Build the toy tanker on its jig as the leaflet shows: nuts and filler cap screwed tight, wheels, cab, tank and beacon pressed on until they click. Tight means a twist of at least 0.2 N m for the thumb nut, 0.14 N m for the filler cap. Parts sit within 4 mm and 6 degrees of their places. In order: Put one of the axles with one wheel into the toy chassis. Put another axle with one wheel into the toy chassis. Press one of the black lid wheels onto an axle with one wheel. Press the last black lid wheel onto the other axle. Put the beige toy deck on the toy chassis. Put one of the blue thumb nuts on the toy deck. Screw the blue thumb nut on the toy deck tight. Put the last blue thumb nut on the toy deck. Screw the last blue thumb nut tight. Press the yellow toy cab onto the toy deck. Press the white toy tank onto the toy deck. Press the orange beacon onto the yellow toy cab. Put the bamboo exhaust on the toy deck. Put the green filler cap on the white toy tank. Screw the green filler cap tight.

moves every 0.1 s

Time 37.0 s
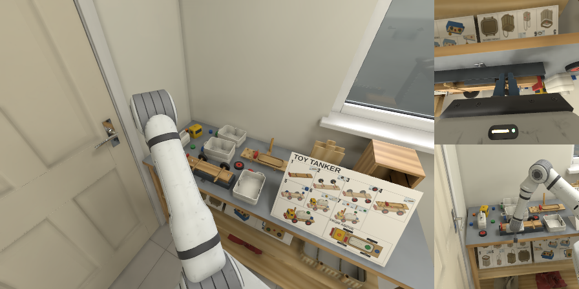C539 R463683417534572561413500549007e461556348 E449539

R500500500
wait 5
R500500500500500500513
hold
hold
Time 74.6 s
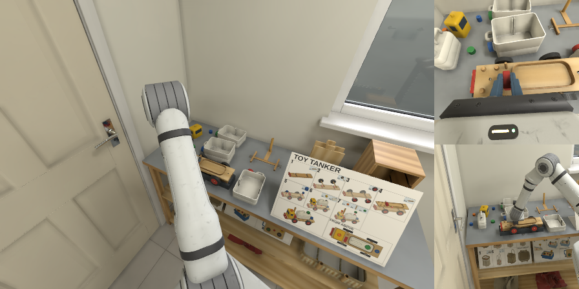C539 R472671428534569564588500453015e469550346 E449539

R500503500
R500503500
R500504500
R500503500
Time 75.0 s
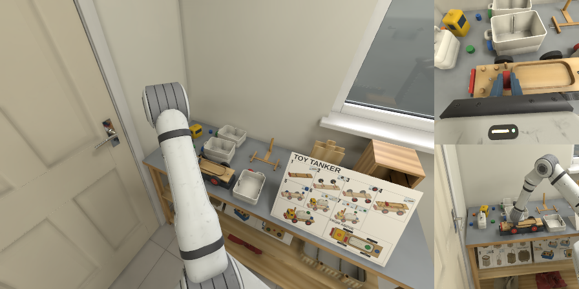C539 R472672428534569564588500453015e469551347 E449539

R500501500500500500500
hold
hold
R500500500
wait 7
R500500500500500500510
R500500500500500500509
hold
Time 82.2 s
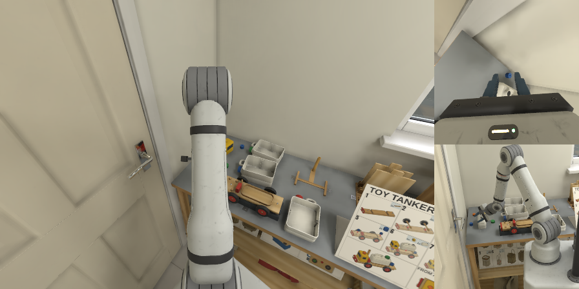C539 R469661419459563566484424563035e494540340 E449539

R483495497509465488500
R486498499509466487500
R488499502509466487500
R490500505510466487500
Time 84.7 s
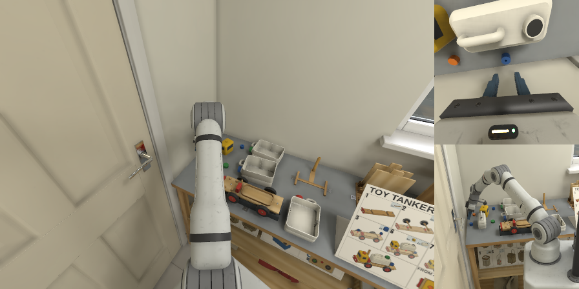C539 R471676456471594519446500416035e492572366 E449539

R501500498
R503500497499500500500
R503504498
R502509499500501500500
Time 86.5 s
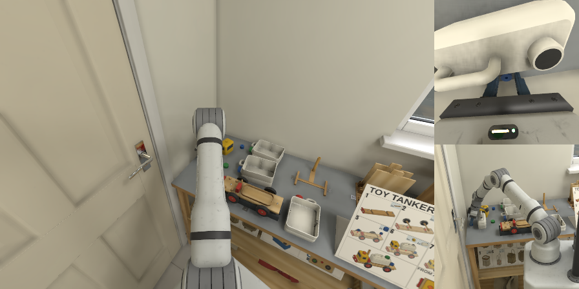C539 R473690455472594520442500419035e493578369 E449539

hold
hold
hold
R500500500500501500478
hold
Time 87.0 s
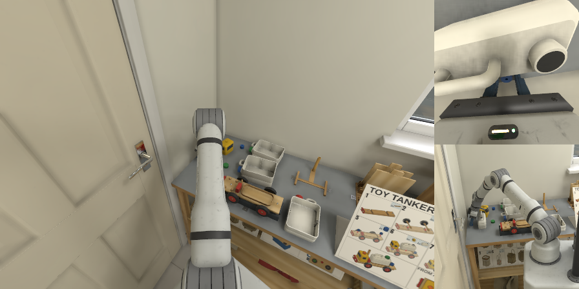C539 R473690455472594520441500419032e493579370 E449539

hold
hold
hold
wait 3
R500497500500499500500
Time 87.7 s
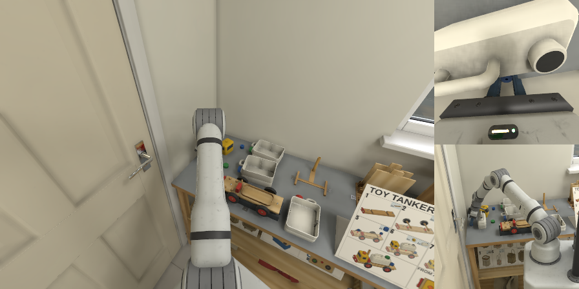C539 R473690455472594520441500419024e492579370 E449539

R500494500
R500492500
R500493500
R500492500500499500500
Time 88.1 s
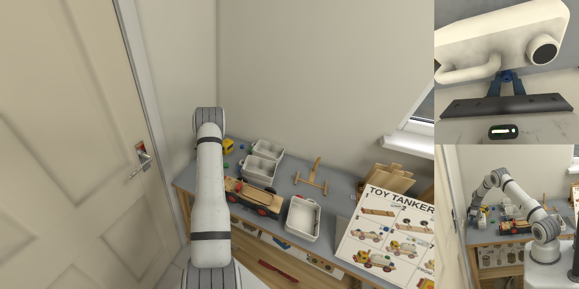C539 R473687455472594520442500419024e493577369 E449539

R499491500
R499489501500499500500
R499489501500498500500
R499487501
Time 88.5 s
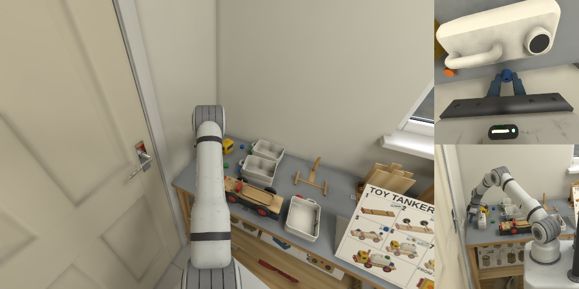C539 R472683455472594519444500417024e493575368 E449539

R499485501500499500500
R499484500500498500500
R499485500
R499490501
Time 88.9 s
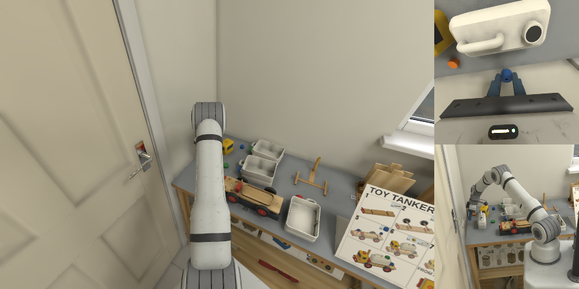C539 R472677455471594519445500416024e492572366 E449539

hold
hold
hold
R509491495
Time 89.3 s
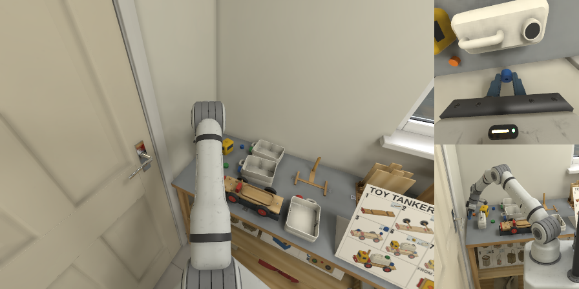C539 R472676456471594519445500416024e492571366 E449539

R518481490501501501500
R526470485503502501500
R532466480503502501500
R537466475503503500500
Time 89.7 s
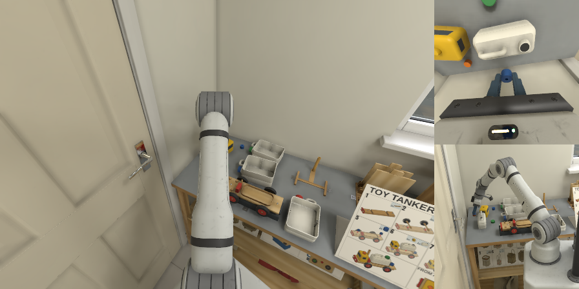C539 R480666451471593522444502417024e498559359 E449539

R540469471503504500500
R542476467502504500500
R543483464501505500500
R543491461500505500500
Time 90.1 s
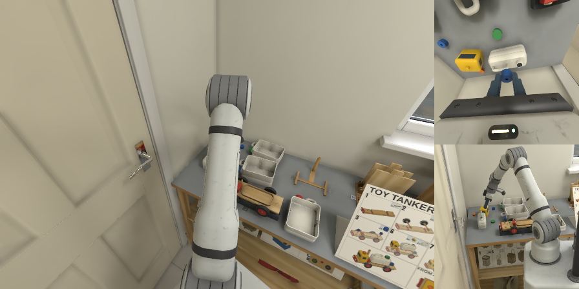C539 R498655438472592528439505421024e506545345 E449539

R543497459499506500500
R542503458498506500500
R541506457498507500500
R540508456498508500500
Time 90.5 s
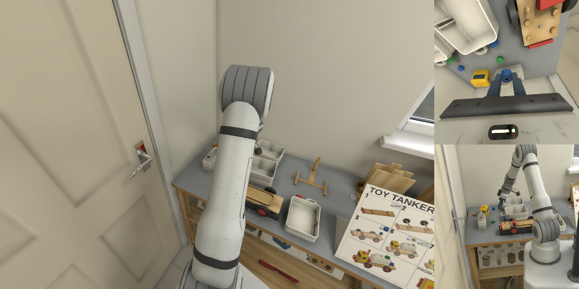C539 R519654417474592530431504428024e514538334 E449539

R540508456498508500500
R540509457498508500500
R540509457498509500500
R540508457499510499500
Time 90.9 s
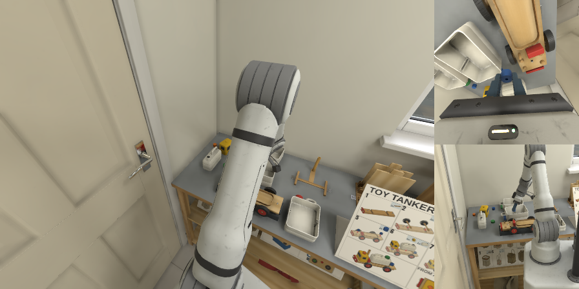C539 R537658398478593531422502437024e521534326 E449539

R539509456499510499500
R536509457498510499500
R534508460498509499500
R529508464499509499500
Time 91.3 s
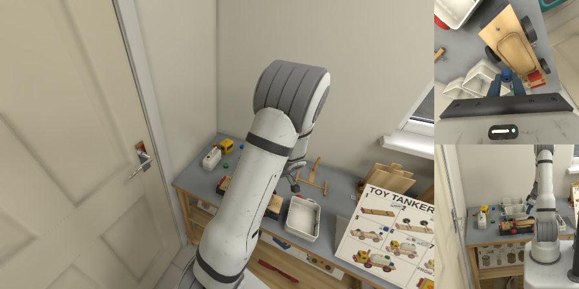C539 R553661380483593532414502449024e528532318 E449539

R525508468499508500500
R520510474498506500500
R515513480498505501500
R508514488498503501500
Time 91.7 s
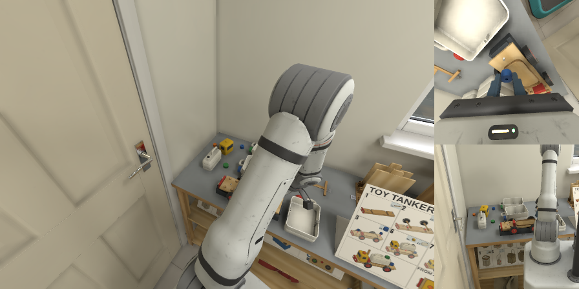C539 R562666368486594532409501458024e534533314 E449539

R503512495
R501507499
R500504500
hold
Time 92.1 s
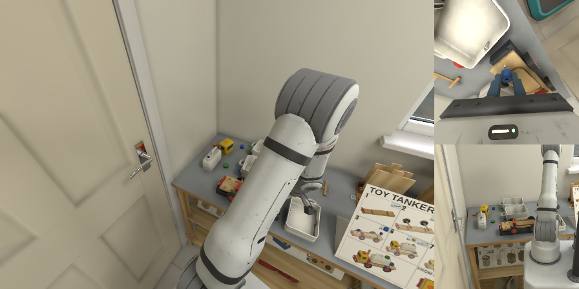C539 R563670367486594531409500459024e537535316 E449539

R500500500
hold
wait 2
R501501500500501500500
R502503500
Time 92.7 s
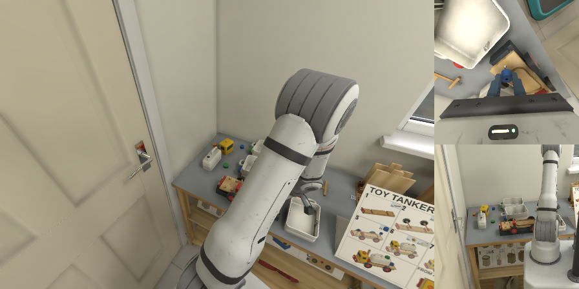C539 R563670367486594531409500459024e537535316 E449539

R502504501
R501504501
R500504500
R500504500
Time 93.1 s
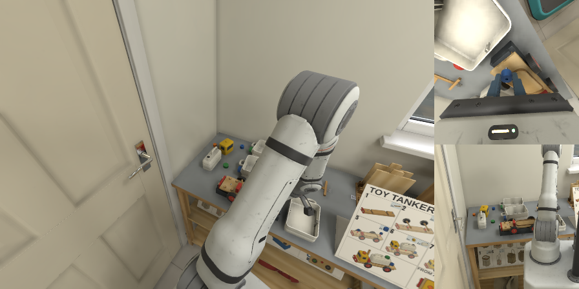C539 R564672367486594531408500460024e538536317 E449539

R500504500
R500504500
R500504500
R500504500
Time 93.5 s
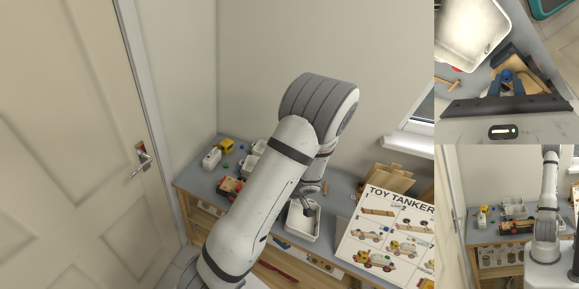C539 R564674367486594531408500460024e539537318 E449539

R500504500
R500500500
R499499500
hold
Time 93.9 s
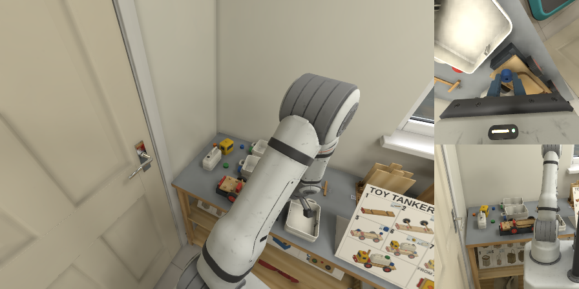C539 R564674367486594531408500460024e540537318 E449539

hold
hold
hold
R499500500500500500510
R499500500500500500509
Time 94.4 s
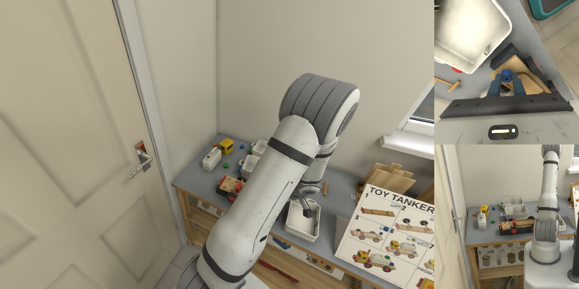C539 R564674367486594531408500460027e539537318 E449539

hold
hold
hold
R500500500497500499500
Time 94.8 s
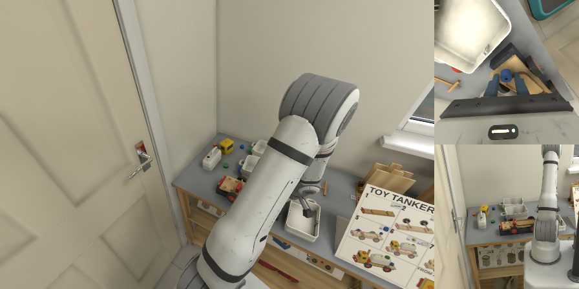C539 R564674367486594531408500460033e539537318 E449539

R500500500493499498500
R500501500492485496500
R500501499492465494500
R500501499492454493500
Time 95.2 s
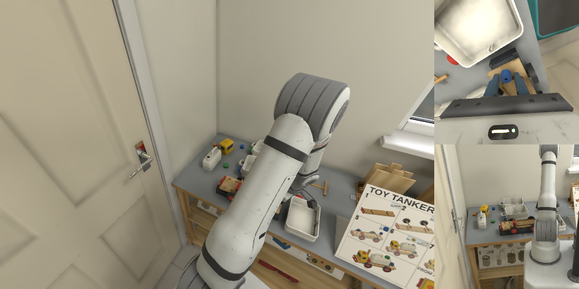C539 R564674367486597518421500438033e538538321 E449539

R499502499495452492500
R499502499500461494500
R499501500501480497500
R500500500501494499500
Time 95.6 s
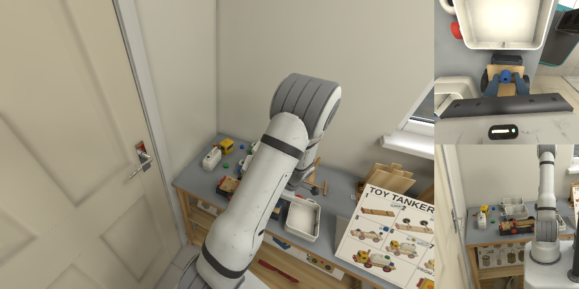C539 R563675366488599507466503406033e537539324 E449539

hold
hold
R500489500501501499509
R500479500504500498500
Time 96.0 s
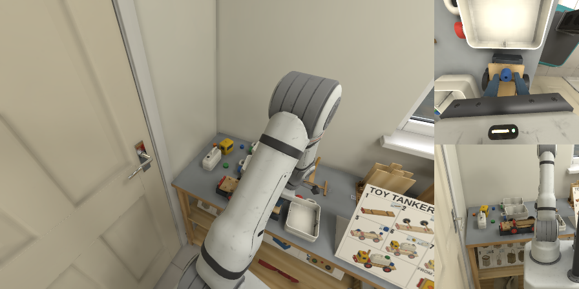C539 R563673366489599508465504406033e536538322 E449539

R499478500509499498500
R500484501513498500500
R501491502514496499500
R501496501514496497500
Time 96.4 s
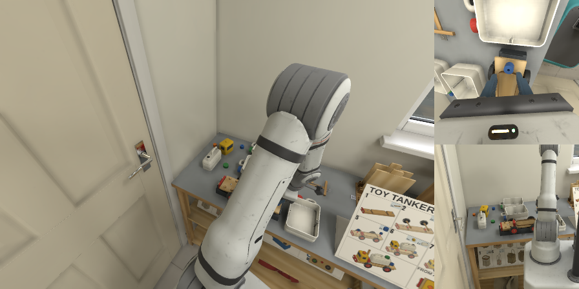C539 R563666367490596524469520407042e533533315 E449539

R500499501512496495500
R500500501511495493500
R501500501509494491500
R501499500506494490500
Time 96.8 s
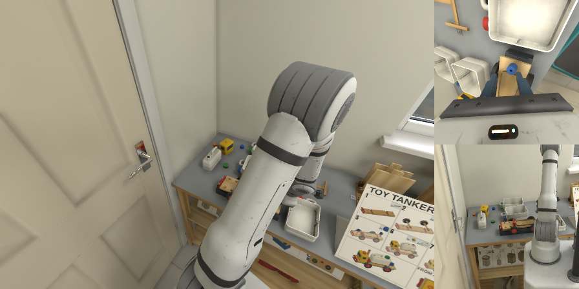C539 R564666367499591540480539410042e532531312 E449539

R501499500504494489500
R501500501502493488500
R501500501500493487500
R501499500498492487500
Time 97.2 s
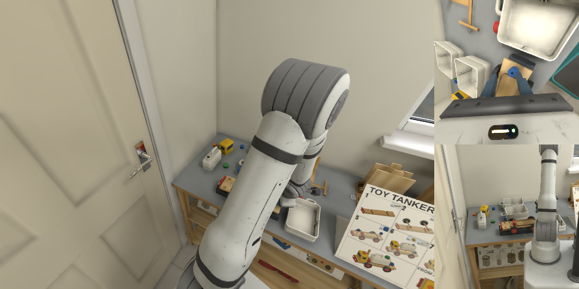C539 R564666367511590542497543410042e530530312 E449539

R500499500497491488500
R501500500495490488500
R501501500489483486500
R500500500484477485500
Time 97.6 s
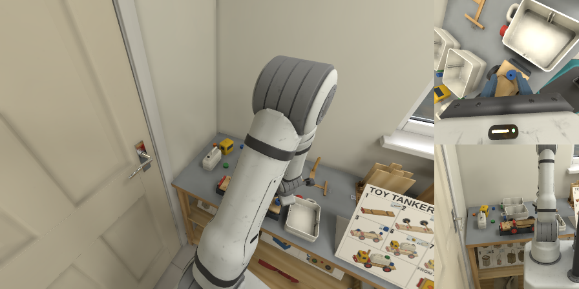C539 R564666367520592535525529408042e526529313 E449539

R500500500485479487500
R501500500488484491500
R501500499489487493500
R500499500489487494500
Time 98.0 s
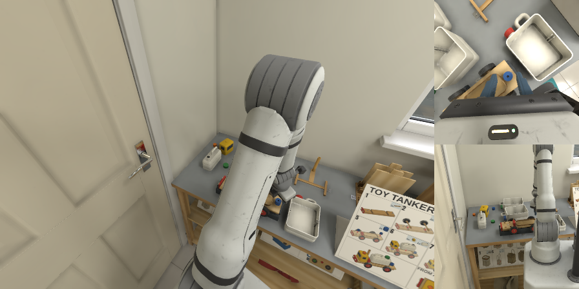C539 R564666367526594523549507413042e523530316 E449539

R500499500488488496500
R501500500487490498500
R501500500488493502500
R500500500491495505500
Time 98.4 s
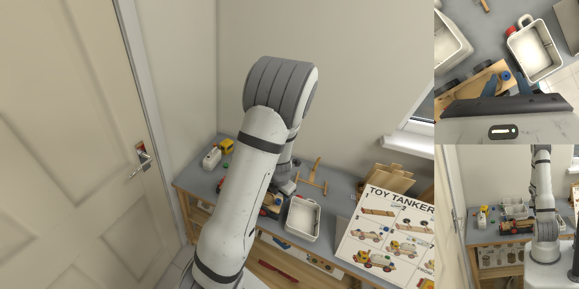C539 R565666367526596511560493420042e523531319 E449539

R500500499493497509500
R500500499495498511500
R499501500498498512500
R499503500500499512500
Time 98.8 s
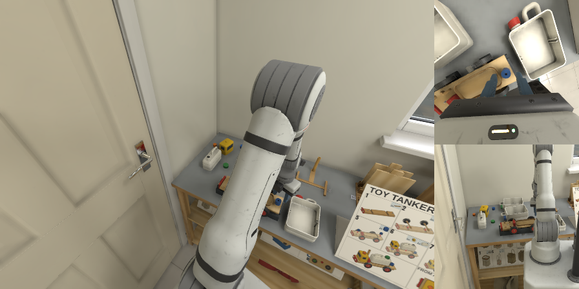C539 R564666366508600504564498423042e527532320 E449539

R500512500499500509500
R500520501497500505500
R499519501497500503500
R500513500498500501500
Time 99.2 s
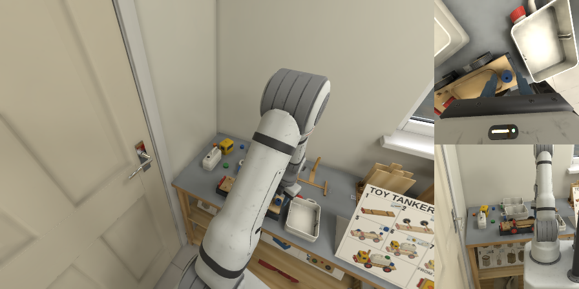C539 R564673366500600501564500423042e532537324 E449539

R500507499
R500504500
R500502500500500501500
hold
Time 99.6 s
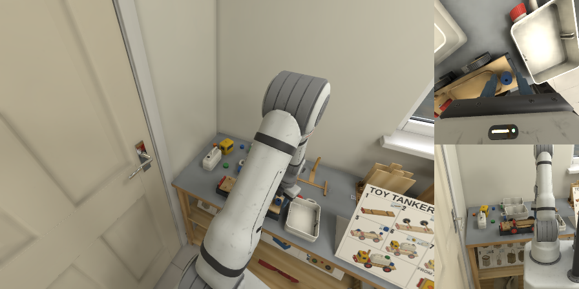C539 R564675366499600500564500423042e533539326 E449539

R500499500500500500500
R500499500
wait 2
R499500500500500500474
R499500500500501500500
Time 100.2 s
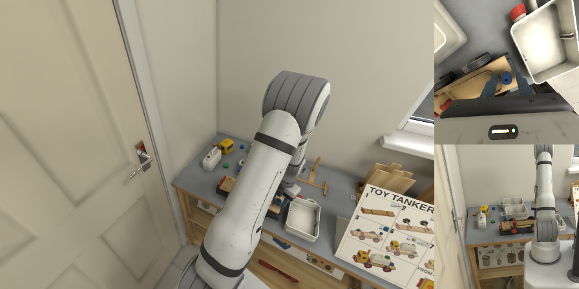C539 R564675366500600500564500423042e533539326 E449539

R499499500500506500500
R500499500500514500500
R500500500500530500500
R500500500500545500500
